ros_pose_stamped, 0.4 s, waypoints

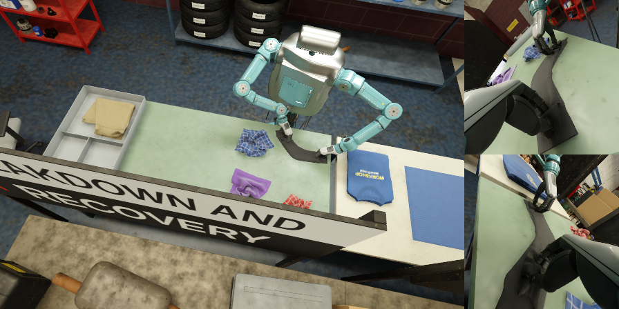R 303 70 19, 2 3 -100, 52 86 4, 22, tips 17 27 124, 22 66 126, 4 64 125. L 317 333 19, 2 -3 -100, -52 85 -4, 17, tips 15 -30 125, 21 -61 125, 4 -62 126. Base. Camera 1355 161 1585, -42 -19 -89, -49 87 5
right_pose: {position: {x: 0.3028, y: 0.0701, z: 0.0190}, orientation: {x: 0.268, y: 0.963, z: 0.019, w: 0.007}}
right_gripper: {position: 0.0221}
right_thumb: {thumb_x: 0.0169, thumb_y: 0.0274, thumb_z: 0.1243}
right_index: {index_x: 0.0216, index_y: 0.0655, index_z: 0.1257}
right_middle: {middle_x: 0.0040, middle_y: 0.0636, middle_z: 0.1250}
left_pose: {position: {x: 0.3173, y: 0.3334, z: 0.0193}, orientation: {x: -0.272, y: 0.962, z: -0.019, w: 0.006}}
left_gripper: {position: 0.0168}
left_thumb: {thumb_x: 0.0154, thumb_y: -0.0297, thumb_z: 0.1250}
left_index: {index_x: 0.0213, index_y: -0.0613, index_z: 0.1253}
left_middle: {middle_x: 0.0041, middle_y: -0.0618, middle_z: 0.1257}
base: {forward: 0.0000, left: 0.0000, turn_left: 0.000}

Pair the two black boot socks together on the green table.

right_pose: {position: {x: 0.2995, y: 0.0645, z: 0.0186}, orientation: {x: 0.268, y: 0.963, z: 0.018, w: 0.007}}
right_gripper: {position: 0.0468}
right_thumb: {thumb_x: 0.0158, thumb_y: 0.0116, thumb_z: 0.1241}
right_index: {index_x: 0.0215, index_y: 0.0748, index_z: 0.1256}
right_middle: {middle_x: 0.0039, middle_y: 0.0730, middle_z: 0.1259}
left_pose: {position: {x: 0.3148, y: 0.3371, z: 0.0188}, orientation: {x: -0.272, y: 0.962, z: -0.019, w: 0.006}}
left_gripper: {position: 0.0325}
left_thumb: {thumb_x: 0.0152, thumb_y: -0.0193, thumb_z: 0.1239}
left_index: {index_x: 0.0213, index_y: -0.0669, index_z: 0.1254}
left_middle: {middle_x: 0.0041, middle_y: -0.0674, middle_z: 0.1255}
